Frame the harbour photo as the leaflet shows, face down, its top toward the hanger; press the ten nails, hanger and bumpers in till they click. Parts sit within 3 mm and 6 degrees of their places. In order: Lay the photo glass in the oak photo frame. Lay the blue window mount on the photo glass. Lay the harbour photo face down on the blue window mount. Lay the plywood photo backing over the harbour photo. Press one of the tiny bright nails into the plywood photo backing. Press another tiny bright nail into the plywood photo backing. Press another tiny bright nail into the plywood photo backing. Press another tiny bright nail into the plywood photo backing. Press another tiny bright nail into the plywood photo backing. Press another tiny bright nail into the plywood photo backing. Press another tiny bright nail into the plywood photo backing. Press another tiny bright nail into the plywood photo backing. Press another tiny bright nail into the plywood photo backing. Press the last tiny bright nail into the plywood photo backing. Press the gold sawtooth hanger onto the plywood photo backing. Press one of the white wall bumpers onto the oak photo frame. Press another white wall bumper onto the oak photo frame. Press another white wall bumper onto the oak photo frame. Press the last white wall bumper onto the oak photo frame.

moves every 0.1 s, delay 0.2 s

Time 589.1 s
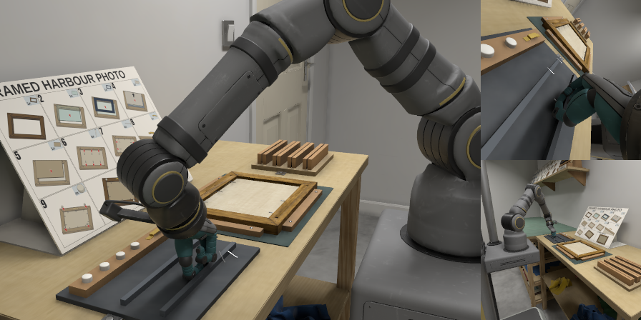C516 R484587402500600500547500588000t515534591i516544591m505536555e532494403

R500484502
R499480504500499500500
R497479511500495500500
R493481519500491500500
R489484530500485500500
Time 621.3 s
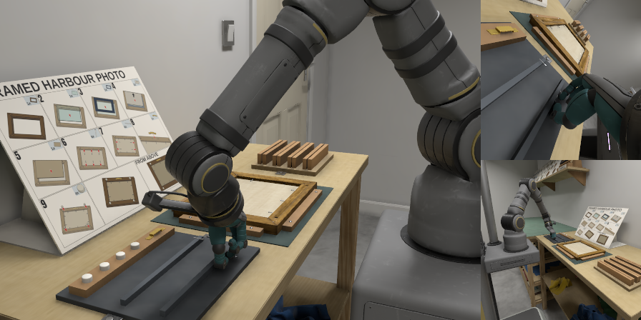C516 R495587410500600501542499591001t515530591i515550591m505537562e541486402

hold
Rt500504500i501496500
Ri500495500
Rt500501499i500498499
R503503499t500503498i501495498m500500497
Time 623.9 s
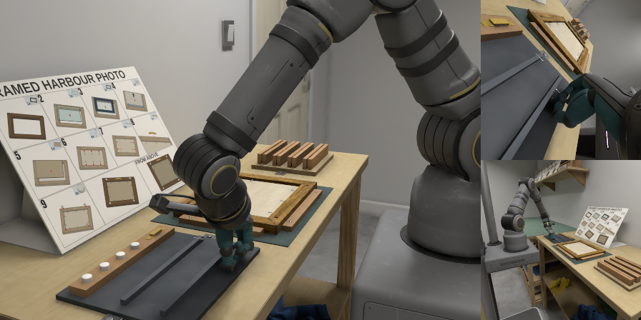C516 R497587409500600500542500591000t514532590i515547592m505536562e542486402

Rt500503500i500497500
Rt500501499i500498499
Rt501502499i501497499m500500498
Rm500500497
hold
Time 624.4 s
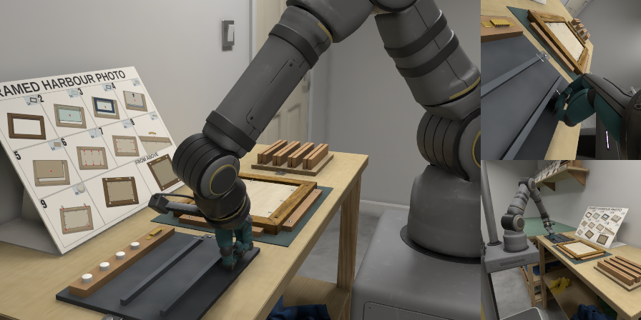C516 R497587409500600500542500591000t514534591i516544592m505536562e542486402

Rt500502499m500500497
hold
hold
Rt500501499i499499499
Rt500497500i499504500m500500503
Rt500493500i499508500m500500502
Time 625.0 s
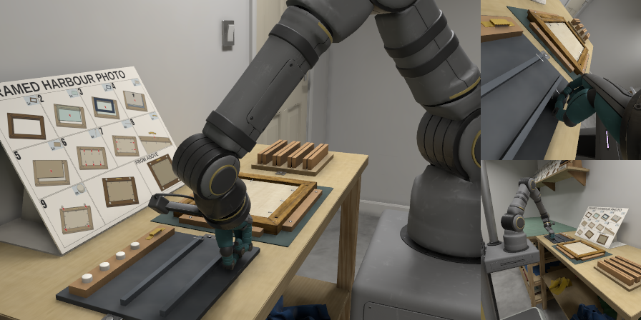C516 R497587409500600501542500591000t515534591i516543592m505537558e542486402

Ri499508500m500500502
Ri499507500m500500502
Ri499505500
Rm500500502
Rt500499500
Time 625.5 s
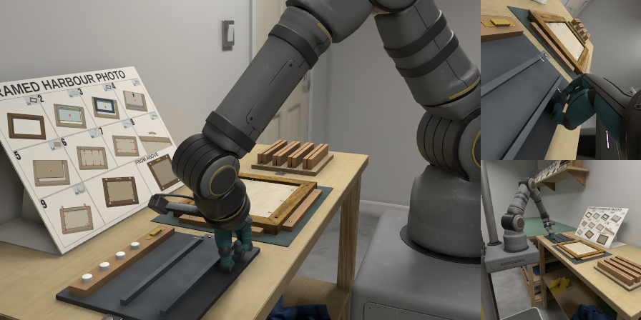C516 R497587409500600501542500591004t514528590i515552591m505536561e542486402

R500497501i500501501
R500494501
R500492501t500501500i500499500
R500491501t501504499i501497499m500500498
R500493501t501500500i500499500m499500500
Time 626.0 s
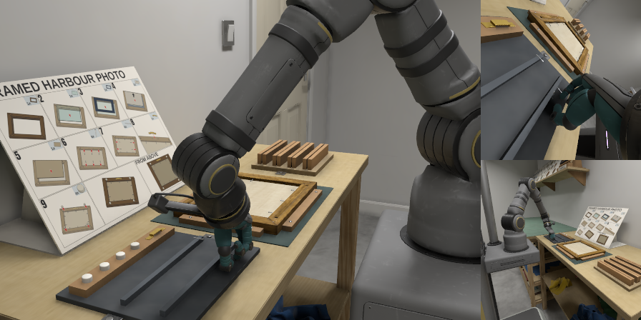C516 R497586409500600500542500591006t514527590i515554592m505536562e542485402

R500495501t500501499i500498499m500500499
Rt500498500i500499500m500500501
hold
Rt500499501
hold
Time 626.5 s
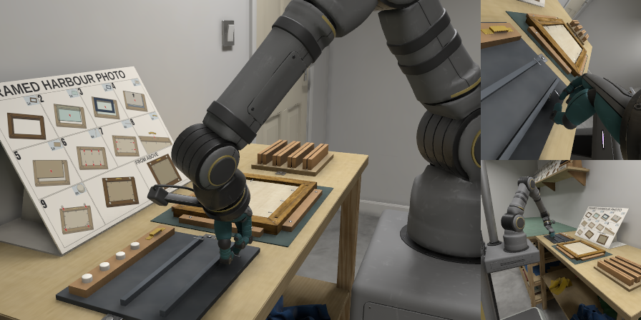C516 R497584409500600500542500591004t515528590i515552591m505536562e543484402

hold
R498499502
R495499503
R491499505499499499500
R490499505
R491500505
R493501504
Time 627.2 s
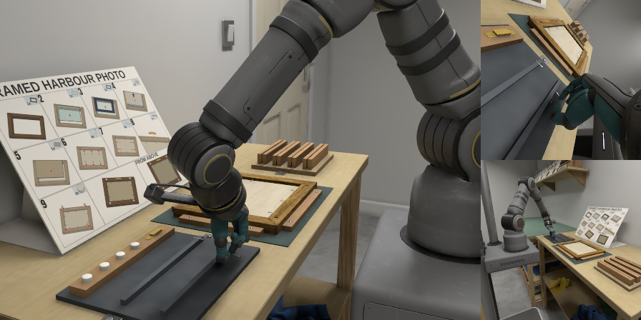C516 R495584410500600500541500591004t515527591i515551591m505536562e542485403

R496502503
R497502502
hold
hold
hold
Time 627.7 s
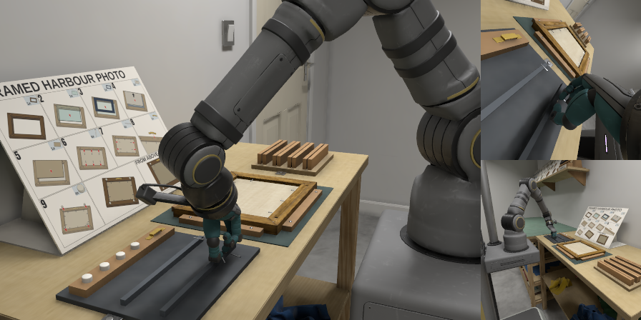C516 R493585411501600500541500591004t515527591i515551591m505536562e541486403

Rt500504500i500496500
Rt500505500
Ri501495500
Rt500503500i501495500
Rt500503500
Rt500503500i500496500
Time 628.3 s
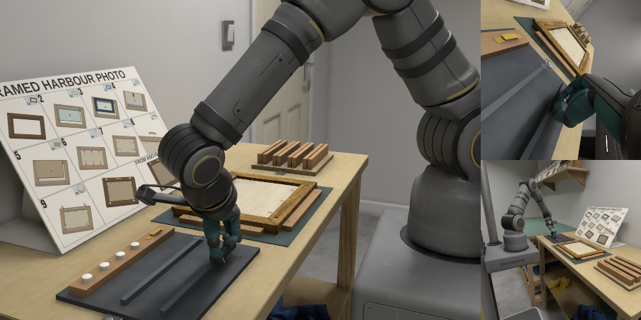C516 R493585411501600500541500591000t515532591i516546592m505536562e541486403

Rt500504500
Rt500500499i500499499
Rt500502498i500497498m500500499
Rt500502498i501497498m500500498
Rm500500497
